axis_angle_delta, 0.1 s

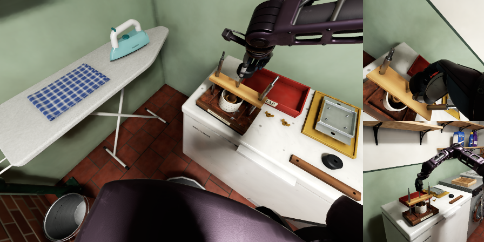R 540 -96 236, 0 1 -100, 91 -42 0, 47, tips 13 12 105, 18 72 105, 4 72 105, -11 65 102, -23 67 92. Base. Head 15 60. Camera 116 16 553, 47 13 -87, 27 -96 0

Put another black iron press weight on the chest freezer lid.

position: 0.0 0.1 1.4; rotation: -0.54 -0.63 0.55 0.1; gripper: 3.2; thumb: 0.3 3.6 -1.2; index: -0.1 -2.3 -0.4; middle: 0.0 -1.5 -0.3; ring: 0.0 0.0 0.0; little: 0.0 0.0 0.0
base: 0.0 0.0 0.0
